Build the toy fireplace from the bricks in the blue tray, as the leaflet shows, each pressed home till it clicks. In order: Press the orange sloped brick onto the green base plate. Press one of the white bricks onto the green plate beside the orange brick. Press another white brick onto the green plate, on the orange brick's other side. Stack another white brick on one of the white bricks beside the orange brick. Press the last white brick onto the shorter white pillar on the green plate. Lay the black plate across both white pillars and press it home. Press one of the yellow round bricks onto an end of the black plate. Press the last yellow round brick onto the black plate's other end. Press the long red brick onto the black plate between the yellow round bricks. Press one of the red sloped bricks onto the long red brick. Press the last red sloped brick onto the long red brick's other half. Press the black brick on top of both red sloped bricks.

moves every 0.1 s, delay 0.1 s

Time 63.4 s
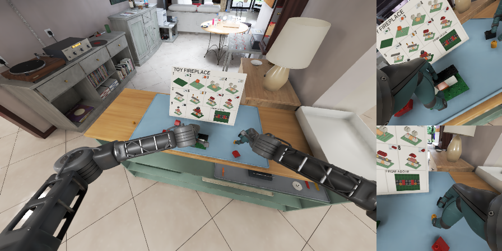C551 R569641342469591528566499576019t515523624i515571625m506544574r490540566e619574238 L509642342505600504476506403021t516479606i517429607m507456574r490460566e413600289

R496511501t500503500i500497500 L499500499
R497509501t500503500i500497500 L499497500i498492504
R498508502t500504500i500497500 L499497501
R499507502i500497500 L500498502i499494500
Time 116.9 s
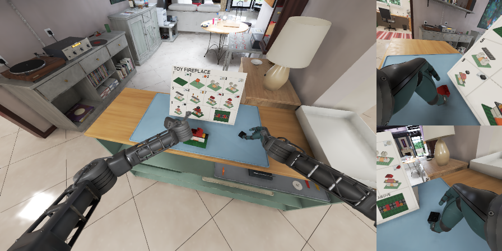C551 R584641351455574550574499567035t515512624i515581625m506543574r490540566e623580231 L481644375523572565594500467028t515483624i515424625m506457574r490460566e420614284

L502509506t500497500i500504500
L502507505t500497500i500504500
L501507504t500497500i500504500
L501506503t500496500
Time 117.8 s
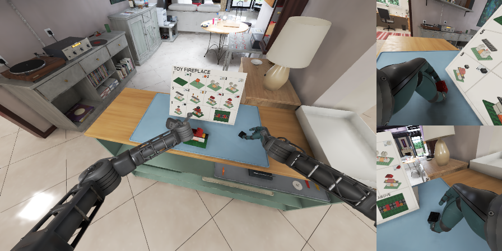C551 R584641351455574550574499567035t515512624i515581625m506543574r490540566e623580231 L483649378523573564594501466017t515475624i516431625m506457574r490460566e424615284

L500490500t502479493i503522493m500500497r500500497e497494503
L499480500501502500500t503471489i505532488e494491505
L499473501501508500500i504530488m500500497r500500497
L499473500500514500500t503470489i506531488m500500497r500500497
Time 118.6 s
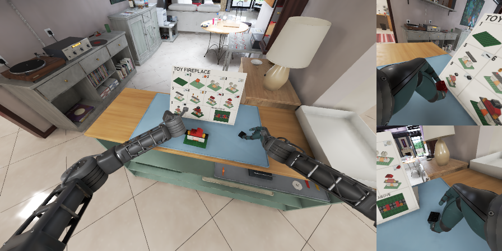C551 R584641351455574550574499567035t515512624i515581625m506543574r490540566e623580231 L483635377537573558583501445013t515473624i515433625m506456568r490460560e412610285

L507487491500519500500e477490496
L507489490500519500500m500500497r500499498e479492495
L508492489500519500500e481494495
L509494488500519500500m500499498r500499499e482494495
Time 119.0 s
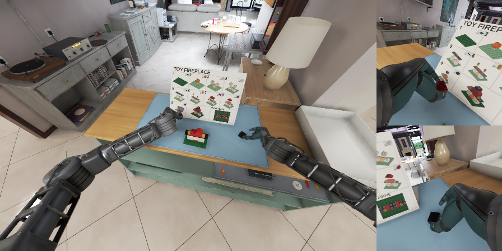C551 R584641351455574550574499567035t515512624i515581625m506543574r490540566e623580231 L486629373551573546566501425013t515473624i515433625m507456565r490459557e403606283

L509495488500518500500e484494495
L509496489500518500500e486494495
L510497489500519499500e487493496
L510498489500519500500
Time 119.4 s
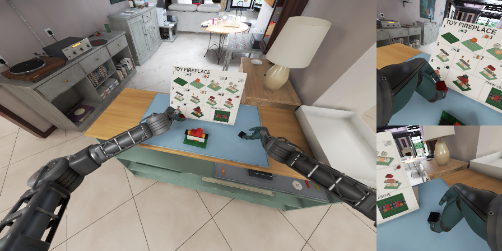C551 R584641351455574550574499567035t515512624i515581625m506543574r490540566e623580231 L491627368561573531544501410014t515473624i515433625m507455563r490458556e396604281

L510499488500519500500
L511498488500519500500
L511498487500519500500
L512498487500519500500
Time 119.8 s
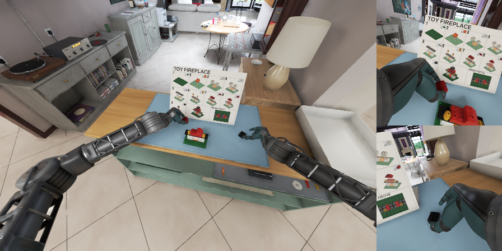C551 R584641351455574550574499567035t515512624i515581625m506543574r490540566e623580231 L495626363566573515521501402014t515473624i515433625m507455563r490458556e392601280

L512499486499518500500
L513499485499518500500
L515501484500518499500e501492504
L515503483500517499500e503495504
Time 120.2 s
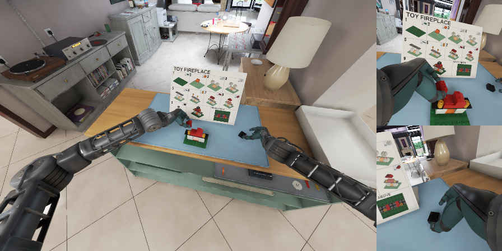C551 R584641351455574550574499567035t515512624i515581625m506543574r490540566e623580231 L500626355567574495491501400014t515473624i515433625m507455563r490458556e391598281

L510506488500511500500t502469488r499499499
L505509494
L502508498
L500504499
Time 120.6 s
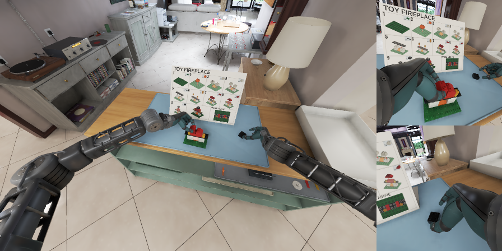C551 R584641351455574550574499567035t515512624i515581625m506543574r490540566e623580231 L505627350566573484475501403014t515473624i515433625m507455563r490457556e392598282

L500501500
hold
hold
L500500500
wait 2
L501501500
L502502500499500499500
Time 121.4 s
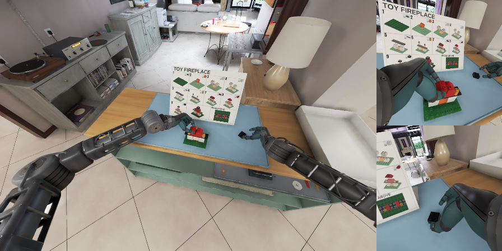C551 R584641351455574550574499567035t515512624i515581625m506543574r490540566e623580231 L505629350566573484475501403014t514473624i515433625m507455563r489457555e392598282

L503503500
L502502500499500499500
L502502500
L501502501
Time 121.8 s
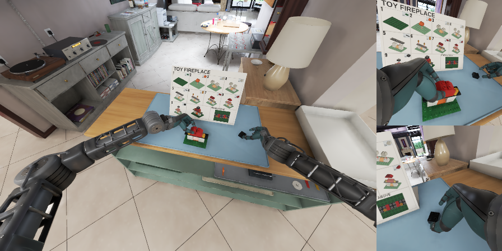C551 R584641351455574550574499567035t515512624i515581625m506543574r490540566e623580231 L506630350567573483475500403014t514473624i515433625m507455563r489457555e393599282

L502503501
L502504501
L502503501
L501502501
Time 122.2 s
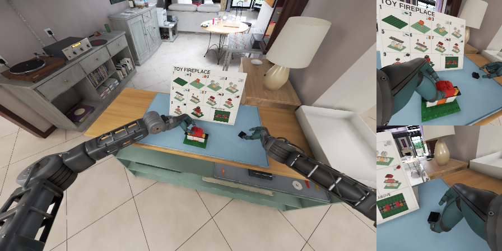C551 R584641351455574550574499567035t515512624i515581625m506543574r490540566e623580231 L506631350567572483475500403014t514473624i515433625m507455563r489457555e394599282

L500502502
L499502502
L499501500
L500502499
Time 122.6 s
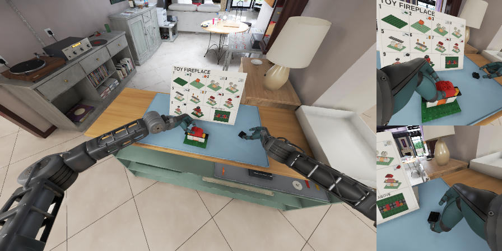C551 R584641351455574550574499567035t515512624i515581625m506543574r490540566e623580231 L506631351567572483475500403014t515473624i515433625m507455563r489457555e394599282

L500507499
L500512499
L499516498
R500500499 L499518497
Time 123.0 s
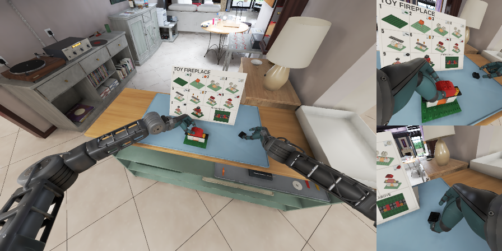C551 R584641351455574550574499567035t515512624i515581625m506543574r490540566e624580231 L506632350567572483475500403014t515473624i515433625m507455563r489457555e394600282

L499518496
L500517496t502468488
hold
hold
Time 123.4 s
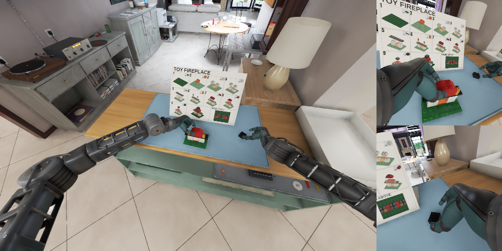C551 R583641351455573550574499567035t515512624i515581625m506543574r490540566e624580230 L506633350568571483475501403014t518473624i516434625m507455563r489457555e394601281

R499505500t499505500i500495500 L500508498t500483495i502515495
R496510502 L501501500t499500500i500501500
R494512504499500500500t500505500i501495500 L501500500t500502500i500498500
R495511505t500504500i500495500 Lt501504500i500496500
R496509504t500504500i500495500 L500500500t500507500i499493500m500501503r500501502
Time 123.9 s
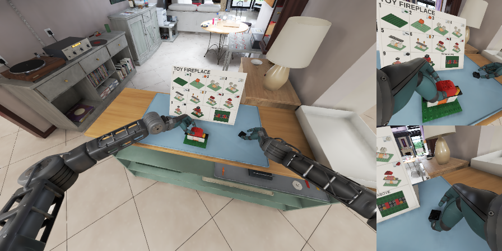C551 R582644352455574550574500567028t515516624i515577625m506543574r490540566e622581233 L506632351567572483475500403017t517476624i516432625m507455563r489457555e394600282

R497508503i500495500 L500498500t499507500i499493500m500501506r500501505
R497507503t500504500i500495500 Lt498504500i499497500r500501506
R497507503i500495500 Lm500500506r501501505
R498505502t500504500i500495500 Lt499499500m500500506r501501505
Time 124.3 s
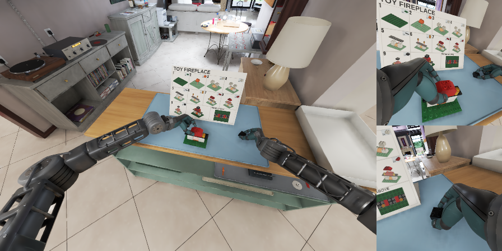C551 R581647353455574550574500568022t515520624i515571625m506543574r490540566e620583235 L506632351567572483475500403027t516482624i515425625m507457568r489458560e394600282

Rt500504500i500495500 Lr501501504
Rt500504500i500495500 Lr500501503
Rt501505499i501494498 L500500500
R500498500t502517496i503482494m500500497r500500498 L499498500t499504500i500495500
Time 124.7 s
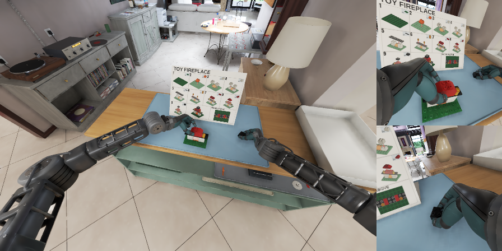C551 R580649354455574550574500567017t515523624i515567626m506543574r490540566e620584235 L506632351567572483475500403026t516482624i515426625m507457574r490459565e394600282

R499490500t503529490i505472488r500500497 L496489500m500500501
R497481500t503532489i505471488m500500497e503490498 L490479500
R485475499500497500500i505470487m500500497r500500497e502487500 L475479498
R471475497500493499500m500500497r500500497e500486503 L460486495t500501500
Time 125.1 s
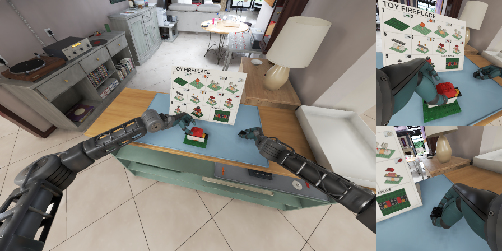C551 R580645354455574550574500567014t516525624i515565625m507543572r490540563e620582235 L504628351567572483476500403031t515485624i515421625m506457574r490460566e392598282

R457478496500490500500m500500497e496488508 L449496492e463486477
R451482496500488500500m500500497r500500497e493491511 L448503490
R450483497500487500500e491491513 L453505491
R450485497500486500500m500500497r500501497e489491515 L460506493
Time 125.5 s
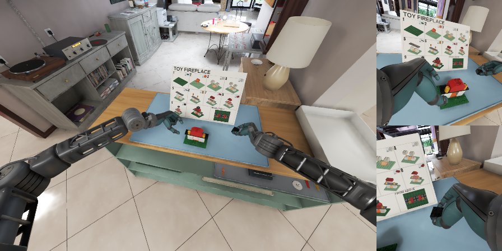C551 R564635352449574544565499576014t515525624i516565625m507544568r490540560e619578238 L486624348567572483476500403032t515486624i515421625m506457574r490460566e379593273

R450484496500486500500e489490514 L469504495
R451485496500486500500t503531488m500500497r500501498e487488516 L477504496
R450484497500485501500 L488502497
R451486497499486500500
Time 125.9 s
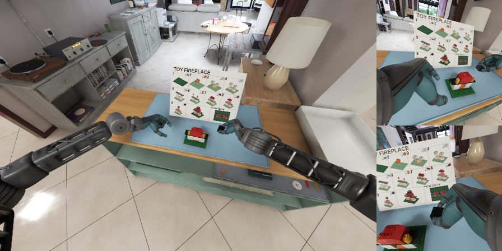C551 R545630351442574535551499586014t515525624i516565625m507544565r490541557e614574244 L473627346567572483476500403032t515486624i515421625m506457574r490460566e370590265

R453485497500488500500t503531489m500501499r500501499
R456487497500490500500
R463491497500492500500e484494514
R470494497500495500500e485493512
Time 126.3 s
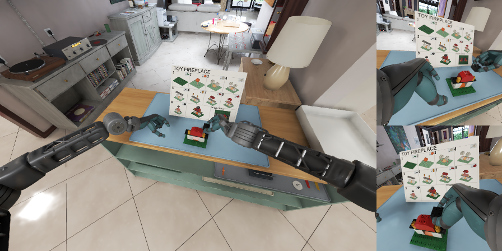C551 R523622349437574522532500595014t515525624i516565625m507544563r490542556e607570251 L471626345567572483476500403032t515486624i515421625m506457575r490460566e370589264

R481501499
R491507499
R497504499
R499503500
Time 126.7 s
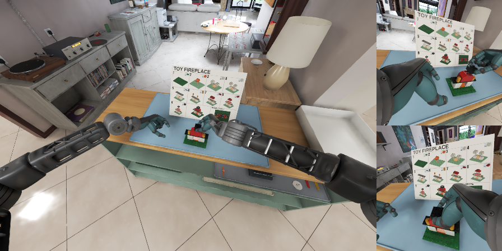C551 R514622348436574519528500596015t515525624i516565625m507545563r490543556e603569254 L471626345567572483476500403032t515486624i515421625m506457575r490460566e370589264

hold
hold
hold
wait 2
R500502501499500500500
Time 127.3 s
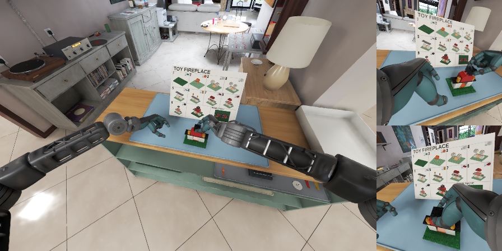C551 R514623348436574519528500596015t515525624i516565625m507545563r490543556e603570255 L471626345567572483476500403032t515486624i515421625m506457575r490460566e370590264

R500504502498501501500
R500504503498501501500
R500503502499501500500
R499503501
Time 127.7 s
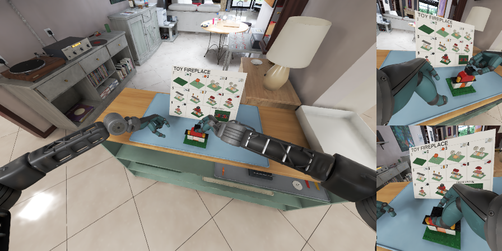C551 R514624349435574518529502596015t515525624i516565625m507545563r490543556e602570255 L471626345567572483476500403032t515486624i515421625m506457575r490460566e370590264

R499504501
R499503502
R500502503
R501502502
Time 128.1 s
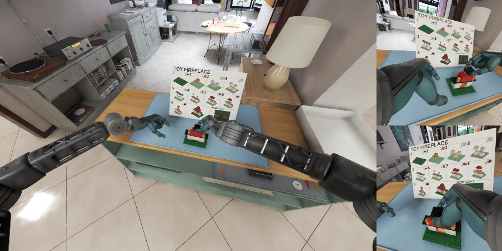C551 R513625350436574519529502596015t515525624i516565625m507545563r490543556e601571256 L471626345567572483476500403032t515486624i515421625m506457575r490460566e370590264

R502501500
R501501499
R499502499
R500506499
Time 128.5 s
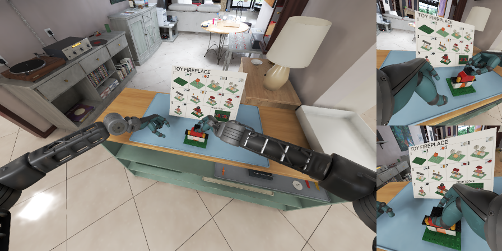C551 R514625350436574518529502596015t516525624i516565625m507545563r490543556e601571255 L471626345567572483476500403032t515486624i515421625m506457575r490460566e370590264

R500511498
R500516498
R500517497
R500517496
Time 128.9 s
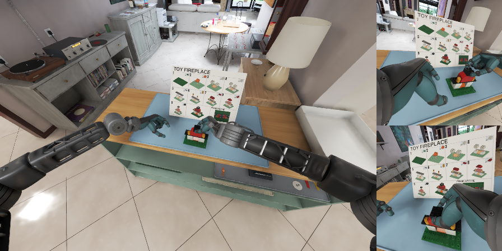C551 R514627350435574519529501596015t517525624i517564625m507545563r490543556e602572255 L471626345567572483476500403032t515486624i515421625m506457575r490460566e369590264

hold
hold
R500508498t500524493i502477492
R500502500t500508498i501492498e497493503
R500501500t500499500i500501500e497493503
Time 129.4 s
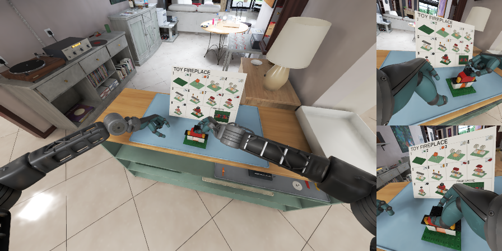C551 R514627350435573519529501596015t518525624i517565625m507545563r490543556e602573255 L471626345567572483476500403032t515486624i515421625m506457575r490460566e370590264

R500501500t500497500i500503500e498497500
R500500500t501496500i500505500
R500497500t498484500i499518500m500499505r500499504
R502488499t498481500i499522500m500498507r500499505
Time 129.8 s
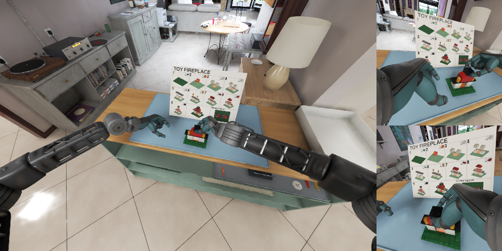C551 R514627350436574518529502596020t518521624i517568625m507545563r490543556e601571256 L471627345567572483476500403032t515486624i515421625m506457575r490460566e370590264

R507479497t498486500i499516500m500499508r500500507
R518476491i499507500m500500506r500499506
R529479484t499499500m500501504r500499505
R537486477500499500500e531488471
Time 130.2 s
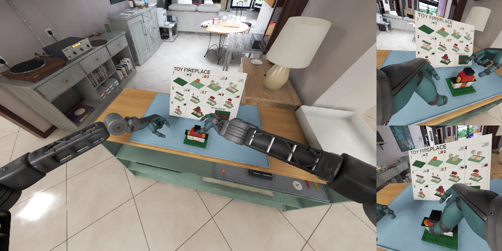C551 R517620348436574519529502596047t516504624i516589625m507543571r490541563e605568253 L471627345567572483476500403032t515486624i515421625m506457575r490460566e370590264

R541492474e532489466
R543496472m499500501
R542498472500499500500
R541498473500498500500m500500501
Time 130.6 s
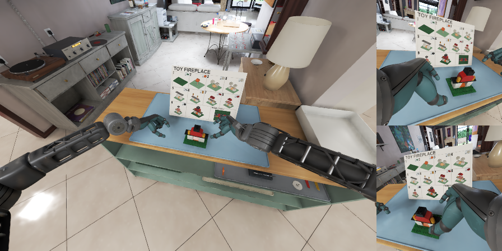C551 R534615338436574518529501596047t515504624i516589625m506544574r490541566e618563239 L471626345567572483476499403032t515486624i515421625m506457575r490460566e370589264

R540499474e524497459
R536498477e519496463
R531499480500499500500
R524499484
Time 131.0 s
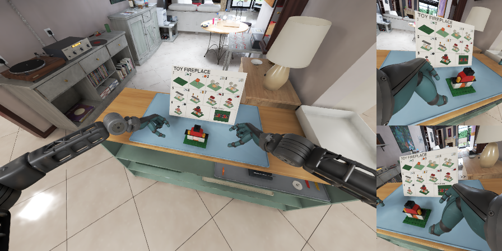C551 R550615327435574518528501596047t515504624i516589626m506544574r490541566e628563223 L471626345567572483476500403032t515486624i515421625m506457575r490460566e370589264

R518499488
R510500494
hold
hold
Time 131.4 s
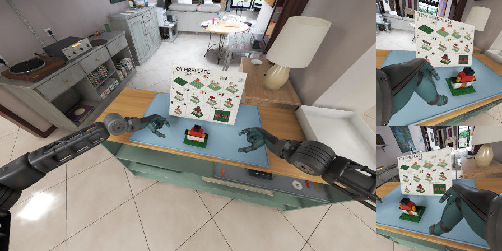C551 R558614322435574517527501596047t515504624i516589625m506544574r490541566e631564214 L471627345567572483476499403032t515486624i515421625m506457575r490460566e370590264

hold
R500500500
hold
hold
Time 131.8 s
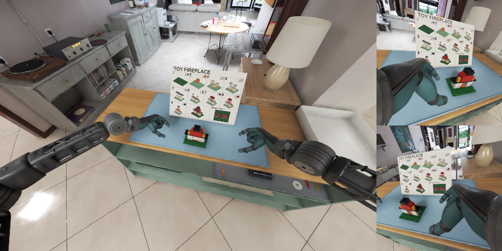C551 R558615322435574517527501596047t515504624i516589626m506544574r490541566e631564214 L471626345567572483476500403032t515486624i515421625m506457575r490460566e370590264

hold
hold
hold
hold
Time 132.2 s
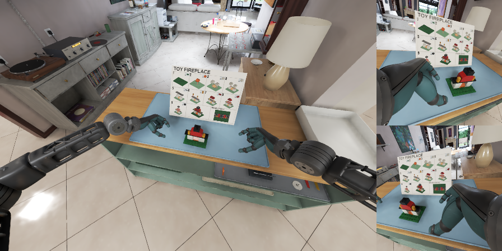C551 R558615322435574517527501596047t515504624i516589626m506544574r490541566e631564214 L471626345567572483476500403032t515486624i515421625m506457575r490460566e370590264

done
